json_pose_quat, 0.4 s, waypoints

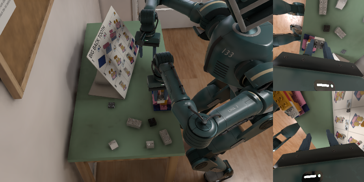R 358 -209 894, 0 1 -100, 92 -40 -1, 51. L 365 37 865, 1 0 -100, 100 -9 1, 30. Base. Camera 590 683 1694, -12 -64 -76, -97 22 -3
{"right": {"position": [0.358, -0.209, 0.894], "rotation": [0.005, -0.837, -0.547, -0.003], "gripper": 0.051}, "left": {"position": [0.365, 0.037, 0.865], "rotation": [0.002, 0.739, 0.674, 0.006], "gripper": 0.030}, "base": [0.000, 0.000, 0.000]}

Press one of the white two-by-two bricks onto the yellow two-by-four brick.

{"right": {"position": [0.361, -0.322, 0.903], "rotation": [0.001, -0.923, -0.386, -0.001]}, "left": {"position": [0.332, -0.002, 0.863], "rotation": [0.000, 0.771, 0.636, 0.004], "gripper": 0.019}}
